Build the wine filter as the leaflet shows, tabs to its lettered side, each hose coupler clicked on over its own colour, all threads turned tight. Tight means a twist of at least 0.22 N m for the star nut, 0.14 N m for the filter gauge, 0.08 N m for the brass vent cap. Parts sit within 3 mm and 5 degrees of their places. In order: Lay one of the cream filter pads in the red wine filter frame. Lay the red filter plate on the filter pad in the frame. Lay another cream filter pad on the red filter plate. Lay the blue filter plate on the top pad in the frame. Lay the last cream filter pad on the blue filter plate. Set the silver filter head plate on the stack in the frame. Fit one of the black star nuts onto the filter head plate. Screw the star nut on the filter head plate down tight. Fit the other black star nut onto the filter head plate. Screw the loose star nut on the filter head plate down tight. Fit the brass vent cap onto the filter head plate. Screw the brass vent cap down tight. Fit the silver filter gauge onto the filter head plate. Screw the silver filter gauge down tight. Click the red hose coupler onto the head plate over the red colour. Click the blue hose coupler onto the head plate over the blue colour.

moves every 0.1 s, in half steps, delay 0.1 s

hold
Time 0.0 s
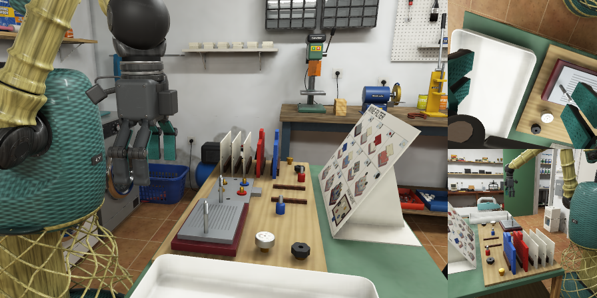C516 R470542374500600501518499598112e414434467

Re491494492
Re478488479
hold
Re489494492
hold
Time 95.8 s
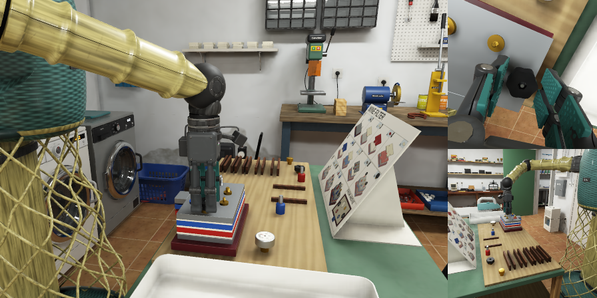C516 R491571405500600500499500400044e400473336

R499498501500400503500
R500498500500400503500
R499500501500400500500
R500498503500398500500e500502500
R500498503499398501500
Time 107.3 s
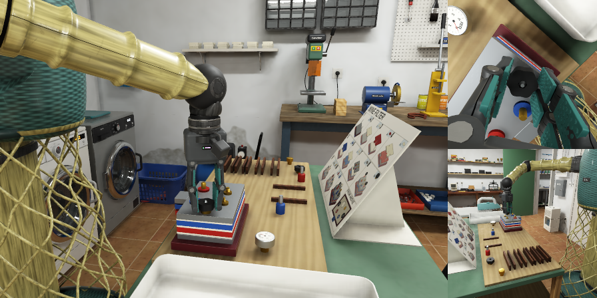C516 R491571405500600500402500482034e400475336

hold
hold
R500498500500502497512
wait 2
R500500503500502500500
R500490503500500500500
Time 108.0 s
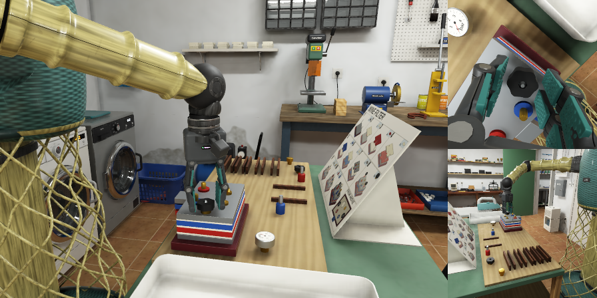C516 R491571405501600500402501483046e400475335

R501470504500498500500
R513456521500488500500
R535460556500466500500
R555474584499450501500e583492541
R567484598499442501500e600494555
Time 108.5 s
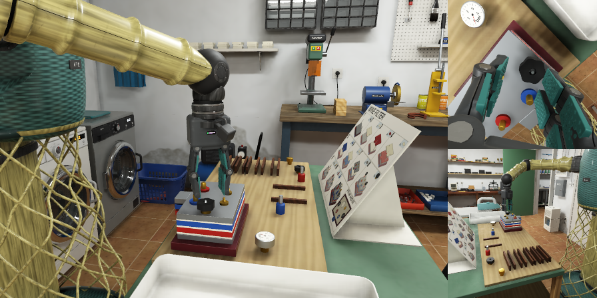C516 R494564410501600501404501471046e404472338

R568492602499440501503e600498561
R565496602500440500500
R562504602500440500500
R567502601500440500500
R568506602500440500500
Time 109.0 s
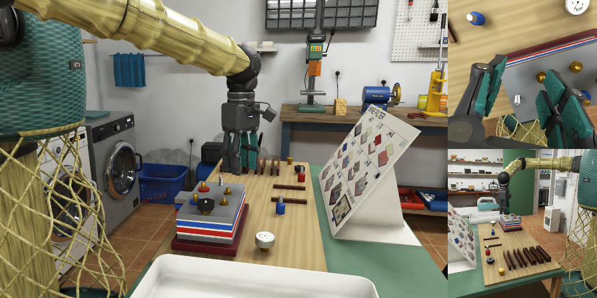C516 R512562437500600500434500425049e431471355

R568508602501440499500
R565510602501440499500e573522582
R564512601501440499500e572524589
R565514599499440499503e568518594
R567516601499440499500
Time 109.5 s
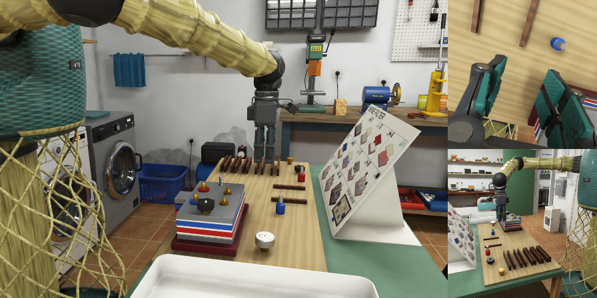C516 R528564463499600500480500402049e453474379

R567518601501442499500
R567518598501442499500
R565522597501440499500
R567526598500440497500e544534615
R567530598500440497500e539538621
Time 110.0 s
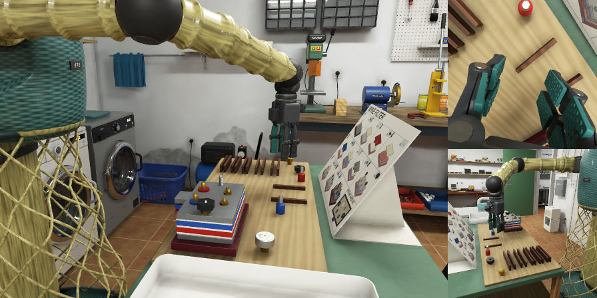C516 R548569492499600500541501409052e469480408

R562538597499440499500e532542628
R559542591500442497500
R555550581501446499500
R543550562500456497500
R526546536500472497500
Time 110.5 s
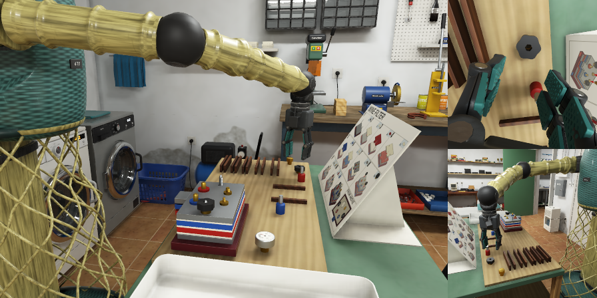C516 R565579518499600500583501444052e476491442

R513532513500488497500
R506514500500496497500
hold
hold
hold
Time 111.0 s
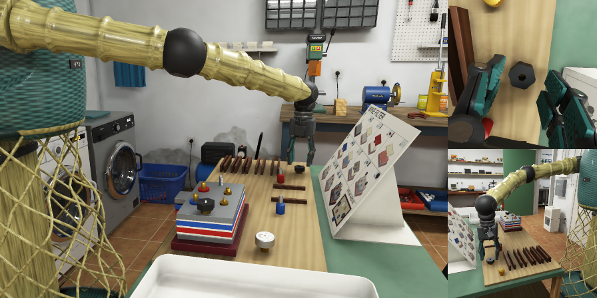C516 R568586523500600500590500456052e476496453

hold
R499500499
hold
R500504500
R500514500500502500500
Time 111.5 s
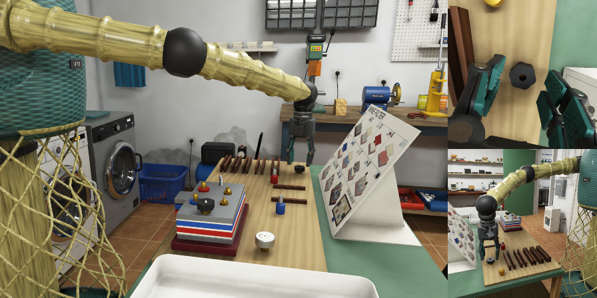C516 R568586523500600500590500456052e476496452

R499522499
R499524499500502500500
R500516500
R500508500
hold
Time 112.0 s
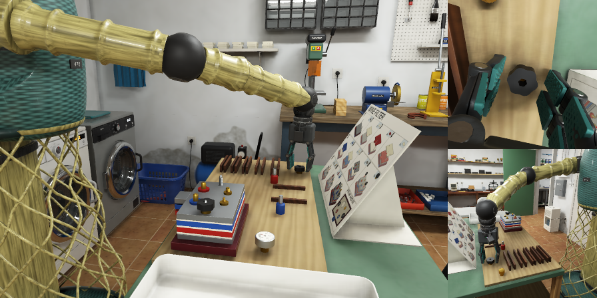C516 R568591522500600500589500455052e475499454

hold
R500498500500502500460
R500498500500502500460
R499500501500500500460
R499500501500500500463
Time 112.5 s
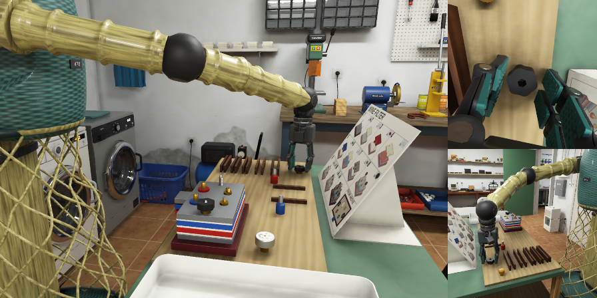C516 R568591522500600500589500454036e475499454

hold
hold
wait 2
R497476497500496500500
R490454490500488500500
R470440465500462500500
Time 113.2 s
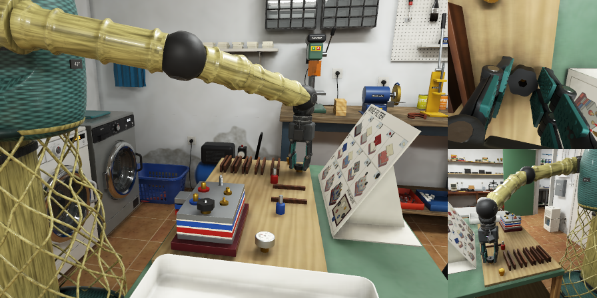C516 R568588522500600500590499456034e475498453

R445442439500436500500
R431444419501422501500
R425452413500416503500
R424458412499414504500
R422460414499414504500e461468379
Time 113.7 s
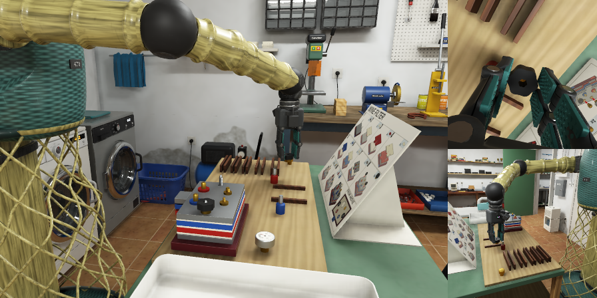C516 R552574504502600500598498518034e473485422

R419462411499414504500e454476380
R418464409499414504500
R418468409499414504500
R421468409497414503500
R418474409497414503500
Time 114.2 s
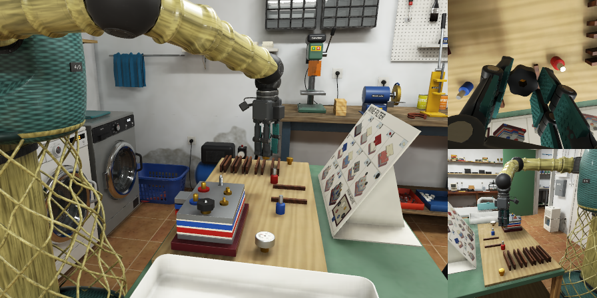C516 R530565480502600500555499584034e460477390

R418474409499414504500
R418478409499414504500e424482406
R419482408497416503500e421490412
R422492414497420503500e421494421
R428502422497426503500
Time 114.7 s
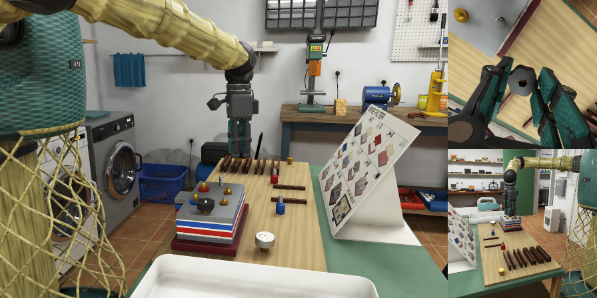C516 R508559456501600500479500598034e441471364

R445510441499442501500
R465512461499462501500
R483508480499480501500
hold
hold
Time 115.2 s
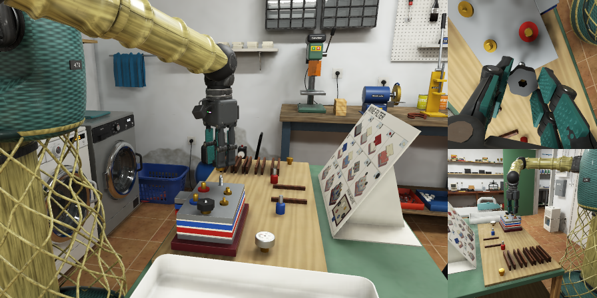C516 R498561444501600500443500582034e427470352

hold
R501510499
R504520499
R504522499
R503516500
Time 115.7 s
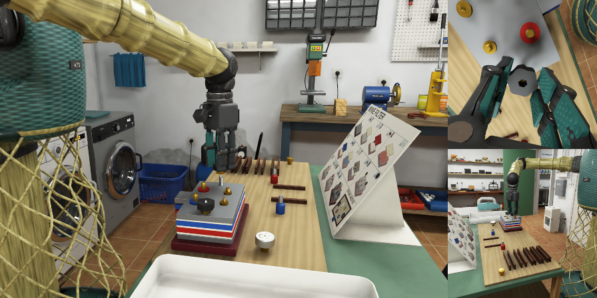C516 R498563444501600500444500583034e427471352

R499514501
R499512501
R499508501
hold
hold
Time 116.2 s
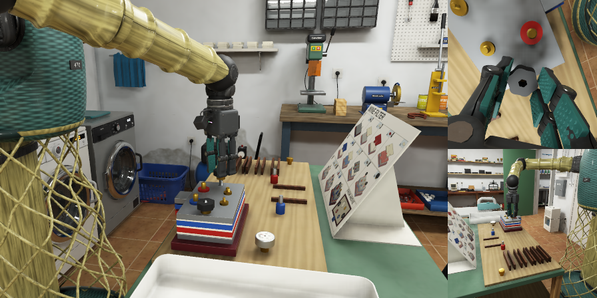C516 R499567444501600500444501583034e428473352

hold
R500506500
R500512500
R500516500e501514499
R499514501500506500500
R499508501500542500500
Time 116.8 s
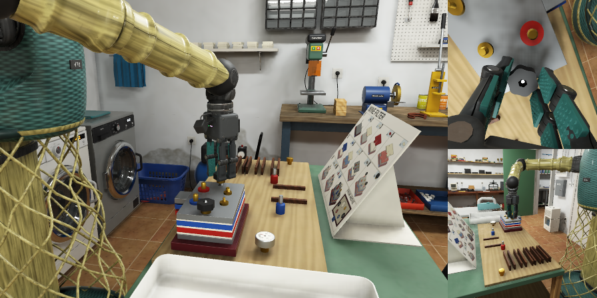C516 R499569443501600500444500583034e428474352

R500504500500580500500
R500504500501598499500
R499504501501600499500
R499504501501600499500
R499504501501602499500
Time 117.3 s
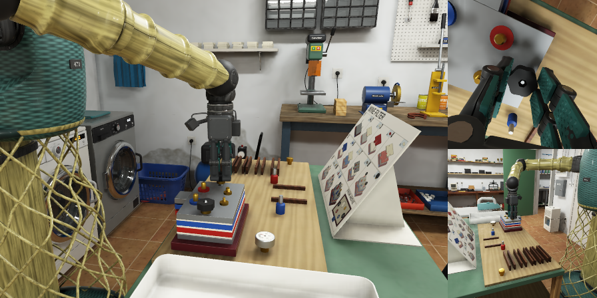C516 R499569443500600500517500599034e428475353

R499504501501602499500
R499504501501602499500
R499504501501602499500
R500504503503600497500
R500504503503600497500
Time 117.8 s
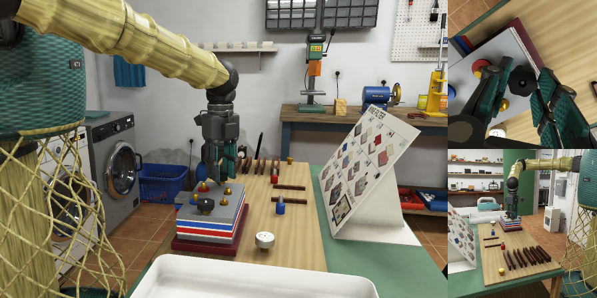C516 R498569443500600499590501543034e428474353

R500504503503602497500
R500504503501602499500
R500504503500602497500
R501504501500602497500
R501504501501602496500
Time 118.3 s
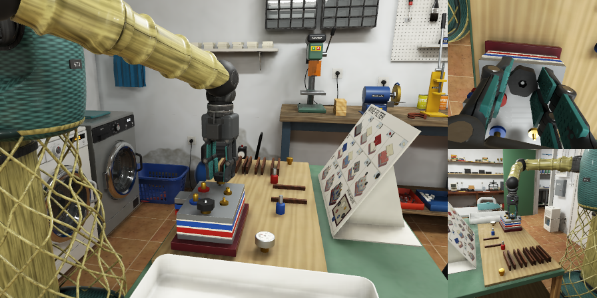C516 R498570443500600500588500452034e428475353

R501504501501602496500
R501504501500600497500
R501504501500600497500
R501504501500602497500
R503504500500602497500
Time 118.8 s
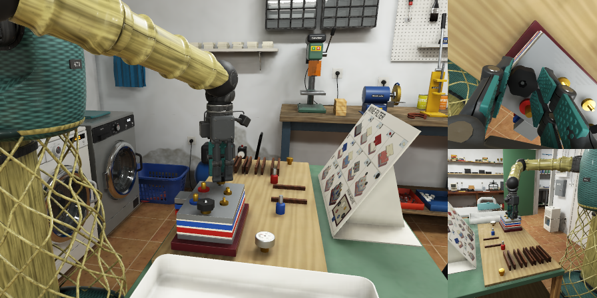C516 R498570443500600500513500401034e428475352

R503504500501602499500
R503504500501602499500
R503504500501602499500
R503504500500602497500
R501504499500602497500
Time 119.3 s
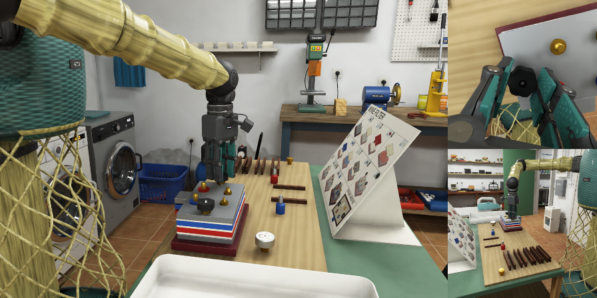C516 R498570443500600500427500431034e428475353

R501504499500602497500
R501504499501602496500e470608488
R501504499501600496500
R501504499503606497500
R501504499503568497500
